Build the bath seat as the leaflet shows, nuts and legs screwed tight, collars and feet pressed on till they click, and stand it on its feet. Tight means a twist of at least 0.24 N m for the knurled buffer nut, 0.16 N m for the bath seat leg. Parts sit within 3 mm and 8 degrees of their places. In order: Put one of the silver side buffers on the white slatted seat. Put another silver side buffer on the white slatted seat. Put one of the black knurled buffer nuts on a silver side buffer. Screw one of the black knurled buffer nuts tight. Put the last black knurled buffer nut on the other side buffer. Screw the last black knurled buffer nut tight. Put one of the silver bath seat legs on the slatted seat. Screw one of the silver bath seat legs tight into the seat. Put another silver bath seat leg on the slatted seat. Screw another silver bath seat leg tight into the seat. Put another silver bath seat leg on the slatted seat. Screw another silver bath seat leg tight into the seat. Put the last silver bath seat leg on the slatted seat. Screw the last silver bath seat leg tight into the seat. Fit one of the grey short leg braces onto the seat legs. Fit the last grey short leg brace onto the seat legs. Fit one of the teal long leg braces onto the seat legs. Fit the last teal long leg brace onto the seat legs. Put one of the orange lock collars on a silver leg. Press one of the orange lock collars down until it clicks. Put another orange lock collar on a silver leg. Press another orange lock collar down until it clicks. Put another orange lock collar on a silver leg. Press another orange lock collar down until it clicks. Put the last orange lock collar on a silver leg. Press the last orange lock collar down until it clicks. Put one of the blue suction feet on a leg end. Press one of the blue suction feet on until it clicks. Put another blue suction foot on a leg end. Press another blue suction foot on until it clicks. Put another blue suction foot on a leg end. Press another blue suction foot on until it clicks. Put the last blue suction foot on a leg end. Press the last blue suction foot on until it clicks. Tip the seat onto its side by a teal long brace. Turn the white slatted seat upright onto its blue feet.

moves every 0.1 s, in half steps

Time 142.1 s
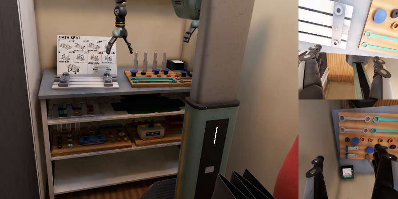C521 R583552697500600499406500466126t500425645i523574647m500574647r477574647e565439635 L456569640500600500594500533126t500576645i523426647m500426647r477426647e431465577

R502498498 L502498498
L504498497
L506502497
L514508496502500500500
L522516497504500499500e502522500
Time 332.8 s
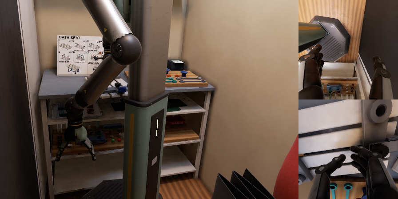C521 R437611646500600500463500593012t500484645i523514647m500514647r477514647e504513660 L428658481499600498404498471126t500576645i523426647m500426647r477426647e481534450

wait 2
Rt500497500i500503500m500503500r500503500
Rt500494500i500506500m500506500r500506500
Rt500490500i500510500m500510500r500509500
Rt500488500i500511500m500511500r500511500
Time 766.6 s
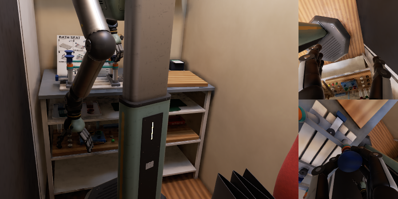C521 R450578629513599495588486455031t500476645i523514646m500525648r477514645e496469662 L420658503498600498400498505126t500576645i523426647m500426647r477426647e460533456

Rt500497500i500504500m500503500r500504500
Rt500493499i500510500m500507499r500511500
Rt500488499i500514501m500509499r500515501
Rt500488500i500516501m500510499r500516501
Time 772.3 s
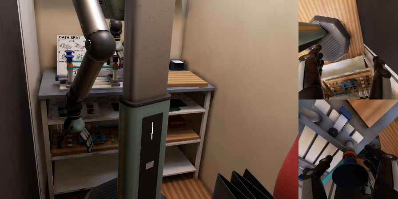C521 R450586629499600500589501455083t500449645i523549647m500549647r477549647e502476663 L420658503498600498400498505126t500576645i523426647m500426647r477426647e460533456

R499410496500500498500
R500404498e508436501
R492420503500508498500e497444496
R477446512500520498500
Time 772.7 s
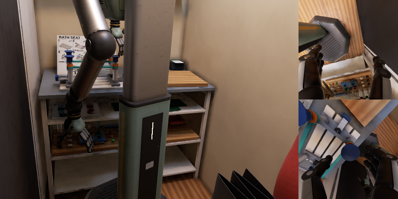C521 R449567630500600500587500451083t500449645i523549647m500550647r477549646e504463664 L420658502498600498400498505126t500576645i523426647m500426647r477426647e460533456

R469470519500528498500
R467486519500530500500
R474496516500526500500
R483506511500518500500
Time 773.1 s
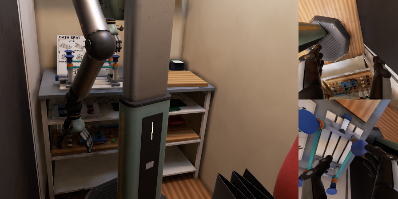C521 R442565634501600499575499434083t500449645i523549647m500550647r477549646e501461663 L420658503498600498400498505126t500576645i523426647m500426647r477426647e460533457

R491508505502510500500
hold
hold
hold
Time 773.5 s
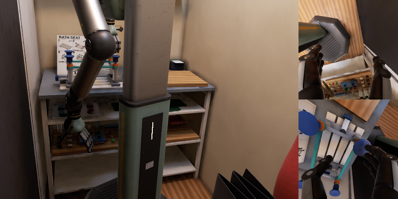C521 R441566634501600500573499432083t500449645i523549647m500550647r477549646e500462663 L420658503498600498400498505126t500576645i523426647m500426647r477426647e460533457

B498502503
B490509511
B480519522
B470528532
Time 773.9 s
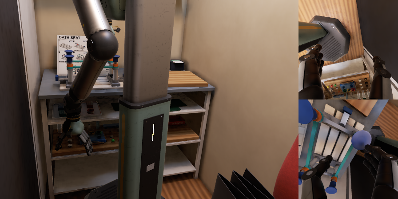C521 R436567626501600499576499435083t500449645i523549647m500550647r477549646e495462658 L421658493498600498400498500126t500576645i523426647m500426647r477426647e462533450

B462535540
B457540546
B456541548
B458538546
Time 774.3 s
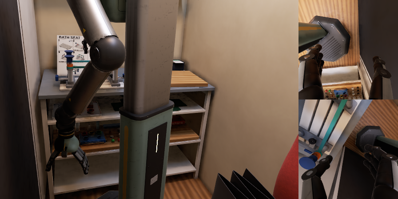C521 R421565590501600501585500447083t500449645i523549647m500550647r477549646e476462634 L425659457499600499401498486126t500576645i523426647m500426647r477426647e472533424

B462534541
B469529535
B479520525
B488512514
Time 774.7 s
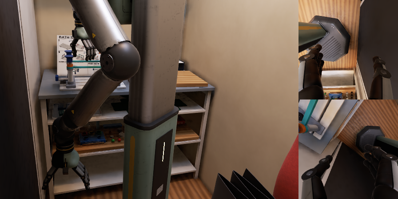C521 R415565568501600501589500455083t500449645i523549647m500550647r477549646e464462614 L431658436499600499403498477126t500576645i523426647m500426647r477426647e482533404

hold
hold
hold
hold
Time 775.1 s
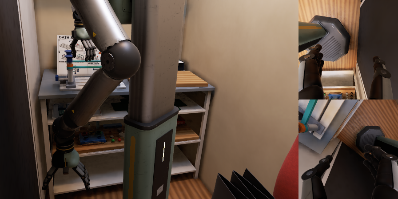C521 R415566570501600500589499455083t500449645i523549647m500550647r477549646e463462613 L431658437499600498403498477126t500576645i523426647m500426647r477426647e482533403

hold
hold
hold
hold
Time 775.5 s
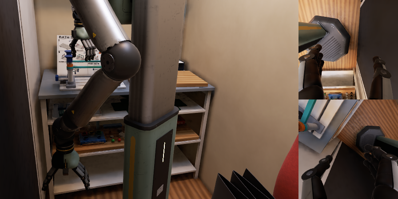C521 R415566568501600501589500455083t500449645i523549647m500550647r477549646e463462612 L431658436499600498403498477126t500576645i523426647m500426647r477426647e482533403

hold
hold
R502480512500504500500t500504500i500497500m500497500r500496500 Le505506495
R501462530498508502500t500508500i500493500m500493500r500493500
